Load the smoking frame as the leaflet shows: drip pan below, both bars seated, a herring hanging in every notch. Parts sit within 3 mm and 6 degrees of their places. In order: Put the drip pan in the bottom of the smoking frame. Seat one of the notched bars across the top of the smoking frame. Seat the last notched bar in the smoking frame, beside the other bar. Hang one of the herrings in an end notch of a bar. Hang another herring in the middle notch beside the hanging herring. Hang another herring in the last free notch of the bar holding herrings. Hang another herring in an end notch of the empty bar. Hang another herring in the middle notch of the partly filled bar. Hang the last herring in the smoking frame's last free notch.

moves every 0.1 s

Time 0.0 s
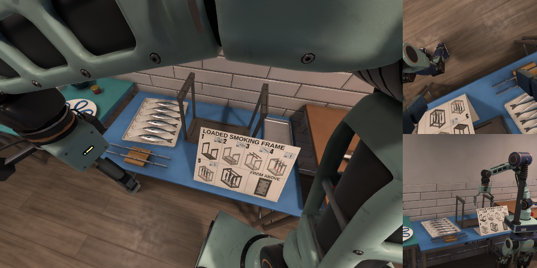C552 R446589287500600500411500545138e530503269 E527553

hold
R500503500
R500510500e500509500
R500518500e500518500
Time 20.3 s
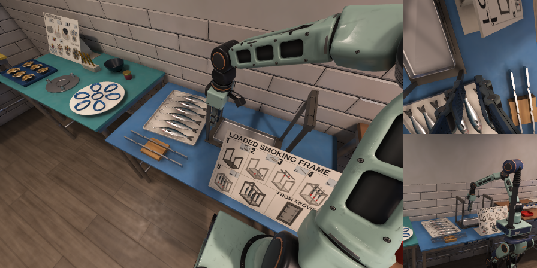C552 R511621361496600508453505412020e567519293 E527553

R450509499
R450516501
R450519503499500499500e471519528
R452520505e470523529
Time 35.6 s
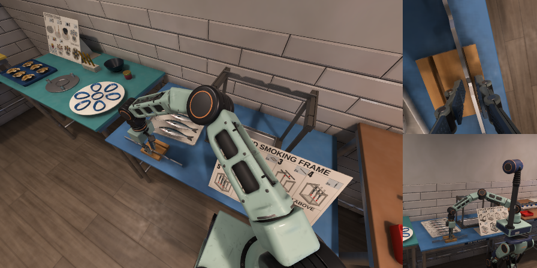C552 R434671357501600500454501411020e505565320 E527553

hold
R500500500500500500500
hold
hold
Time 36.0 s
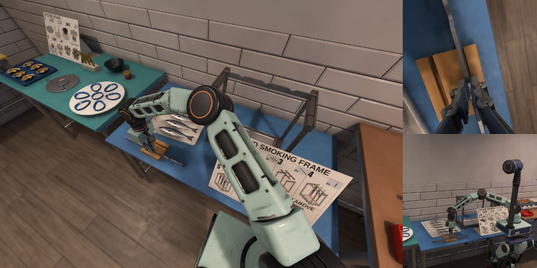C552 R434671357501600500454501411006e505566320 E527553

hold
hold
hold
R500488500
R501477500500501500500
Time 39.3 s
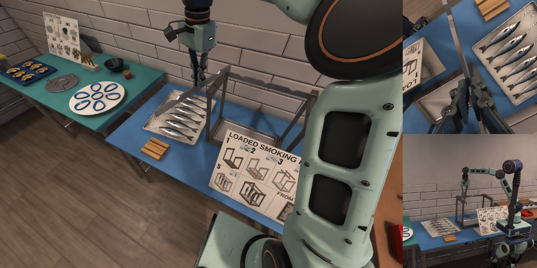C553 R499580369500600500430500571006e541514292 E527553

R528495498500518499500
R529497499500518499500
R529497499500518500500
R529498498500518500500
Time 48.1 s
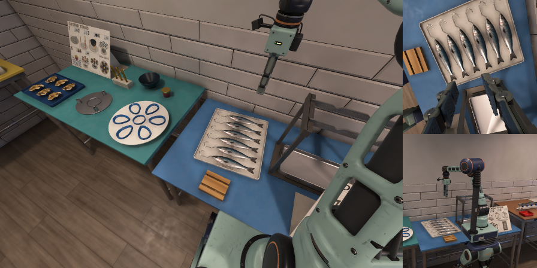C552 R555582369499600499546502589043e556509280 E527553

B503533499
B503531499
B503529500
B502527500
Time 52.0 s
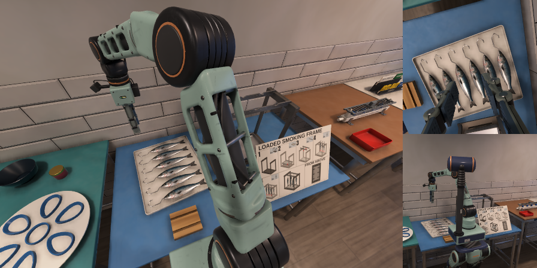C544 R432605372498600501465499593043e496518312 E481544

R482548518502499502500
R482548518503499502500
R482548518503498502500
R481547518503498503500e486526522
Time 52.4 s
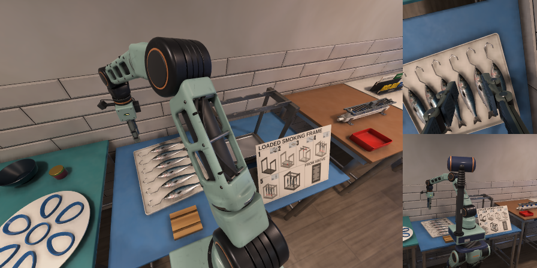C544 R424626380496600503462495593043e488528322 E481544

R481547518503498503500
R482548518502498502500
R482548517502498502500
R483549517503498503500
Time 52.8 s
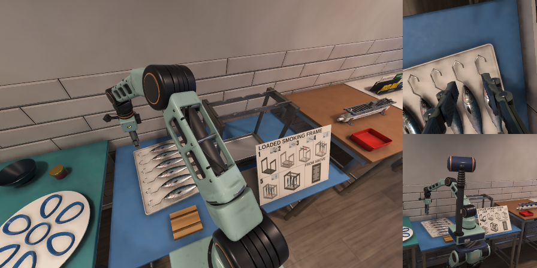C544 R416647387494600506460492591043e481542330 E481544

R484548516503498503500
R487545513503498502500
R491537509
R495525505
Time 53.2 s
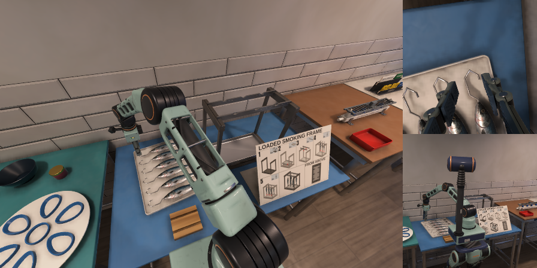C544 R410667393491599508457489590043e475557335 E481544

R498513502
hold
hold
hold
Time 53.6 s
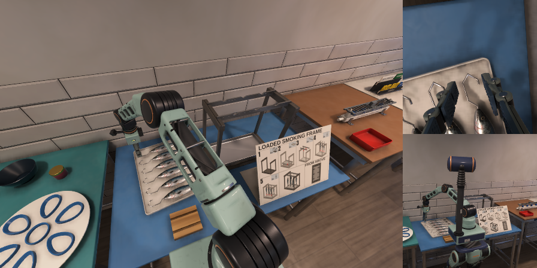C544 R410670393491599509457488590043e474559336 E481544

R500508501
R499516501e500512505
R498519501
R498516502
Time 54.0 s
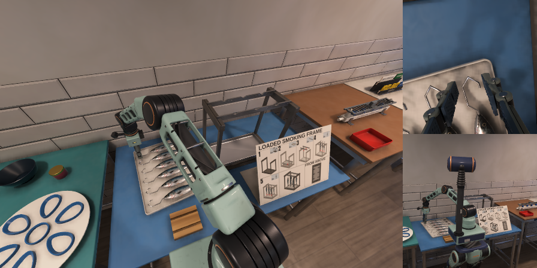C544 R409676394491599509457488590043e473563337 E481544

R499510500
hold
hold
hold
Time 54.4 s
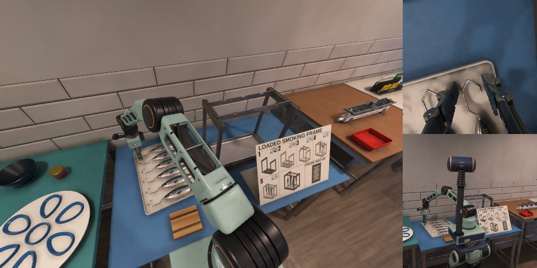C544 R409678394491599509457488590043e473565338 E481544

R500500500500500500483
hold
hold
hold
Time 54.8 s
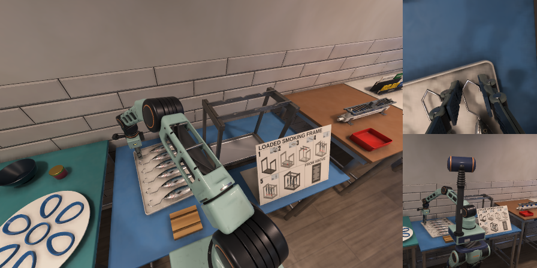C544 R409678394491599509457488590031e473565338 E481544

hold
hold
R500500500500500500496
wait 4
R501489501498500498500
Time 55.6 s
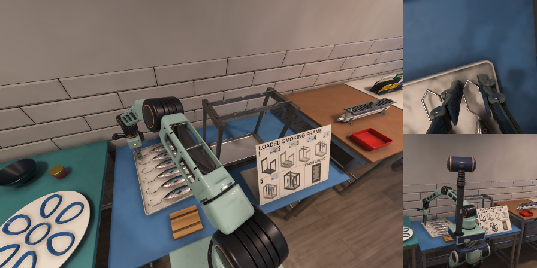C544 R409678394491599509457488590029e473565338 E481544

R502476503495500495500
R505463504494500494500
R508456504494500494500
R512450506
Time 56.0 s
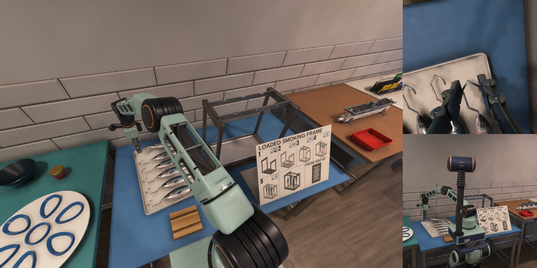C544 R411663395498600501457498590029e472564337 E481544

R515450507498500500500
R518451508497500504500
R518453508495500508500
R515457507493500512500
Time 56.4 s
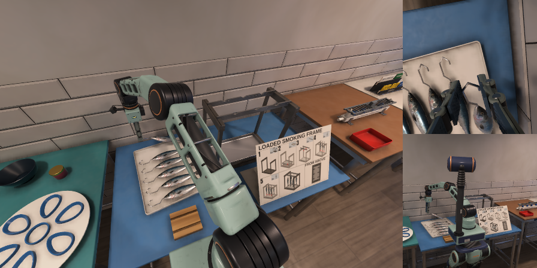C544 R418642399492600497457500590029e481553338 E481544

R512462506492500515500
R507467504492500516500e535491511
R503471501492500516500
R500474500492500516500
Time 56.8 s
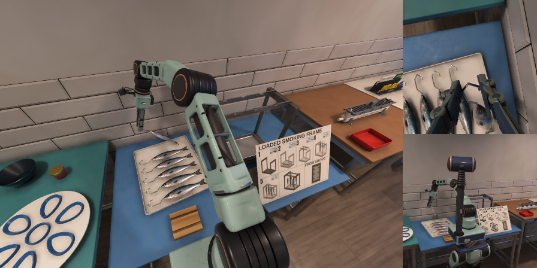C544 R422627400469594485457500590029e496548342 E481544

R498477499492500516500
R498480500492500517500
R499481500492500517500
R499480499492500516500
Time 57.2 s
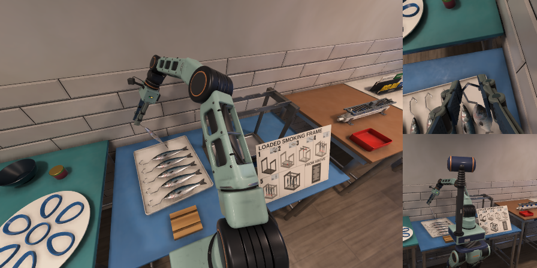C544 R421617400447581475457500590029e507549345 E481544

R499477499492500516500
R500472500493500516500
R501468501493500515500
R501472501495500511500
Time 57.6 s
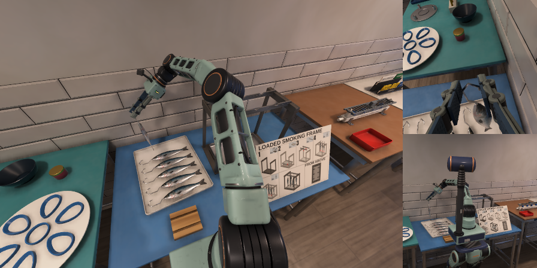C544 R421605400429563467457500590029e515552348 E481544

R501480501496500508500
R500490499
R500497500
hold
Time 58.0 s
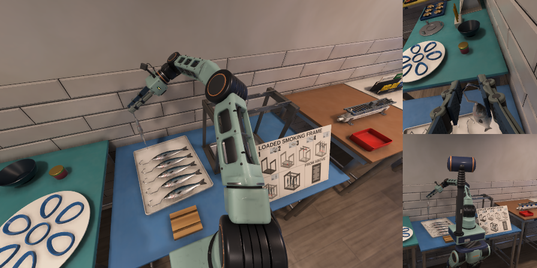C544 R421600400425556465457500590029e517553349 E481544

hold
R506498491500496501500
R513497480500491501500
R521496469500487500500
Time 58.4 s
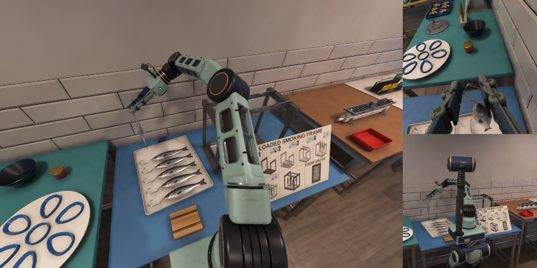C544 R424599396427555460452500588029e518552348 E481544

R526497460500484500500e517488494
R530497455500482500500e519487493
R531498454500482499500e517487492
R530499453499482499500
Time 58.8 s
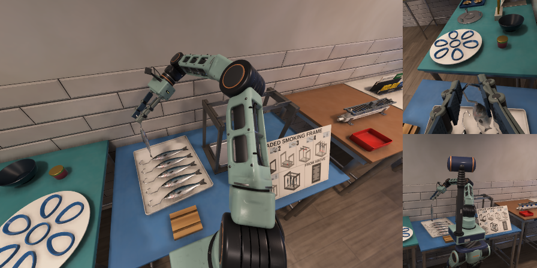C544 R436598377439556444432499573029e527545344 E481544

R530500454499483500500
R531501454499483500500
R531501454500483499500
R530501453500482499500
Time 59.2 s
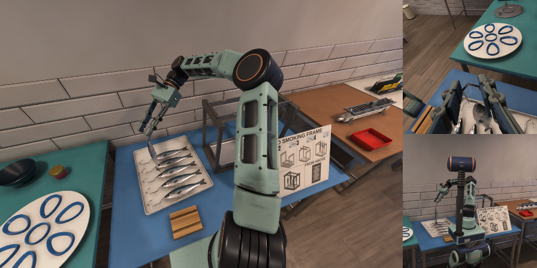C544 R449598357454556431416500555029e533538339 E481544

R531501453500482500500e512487488
R531502455499483500500
R532502455499483499500
R531502455500482499500
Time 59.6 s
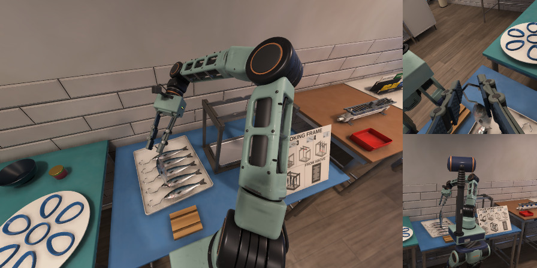C544 R462599337473555421405500532029e538531332 E481544

R532502456500482500500e507486485
R533501457499481500500e507488486
R533501459500481499500e504488485
R532501464500481499500
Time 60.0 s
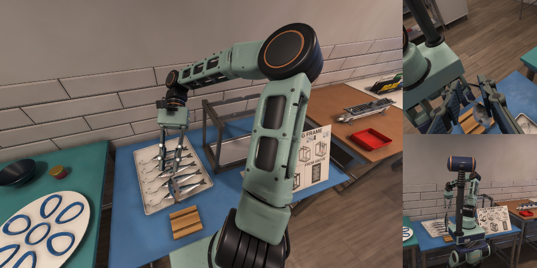C544 R477600318496555417400500505029e541525325 E481544

R532500469500481500500
R532500475499481500500
R531500479500480499500
R529501486500480499500e500496496
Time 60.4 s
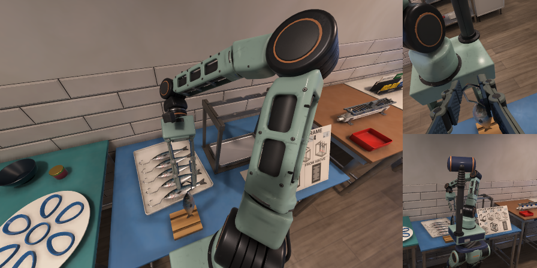C544 R490600306520555419403500476029e541520319 E481544

R527502491500481500500
R527503497499481500500
R525502501500481500500
R523502506500481500500
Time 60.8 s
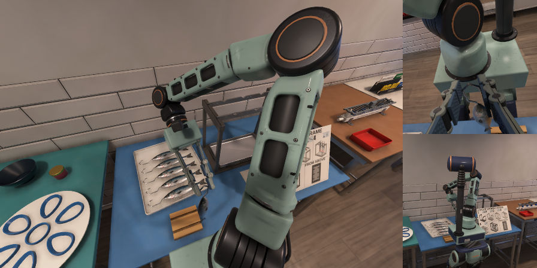C544 R502601304542555428414500449029e541520319 E481544

R520502510500481500500e499505506
R518501514500481499500e499507509
R515501518500482499500e496505508
R512501523500482500500e488498503
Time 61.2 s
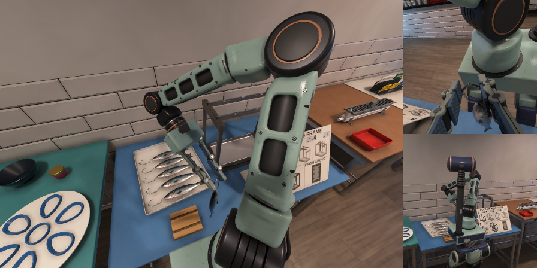C544 R510601310561555443431501427029e540522322 E481544

R509500527500481500500e481493496
R505499530501481500500e478492494
R502499535501481500500e476493495
R497499541500481500500e473494497
